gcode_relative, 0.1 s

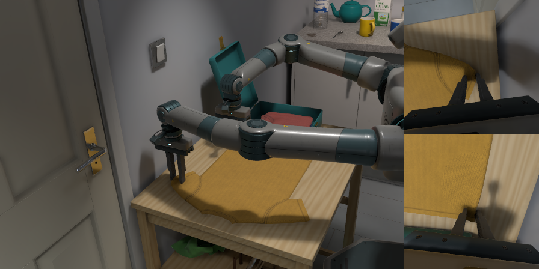R 653 -135 14, 0 0 -100, 97 -26 0, 27. L 808 127 14, 0 0 -100, 97 -26 0, 28. Base. Camera 343 1317 858, 26 -85 -47, -96 -25 -7

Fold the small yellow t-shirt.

T1 G91 G1 X-1.6 Y0.3 Z0.1 A0.0 B0.0 C0.0 S24.2
T2 G91 G1 X-0.7 Y0.4 Z0.1 A-0.3 B0.0 C0.0 S23.6
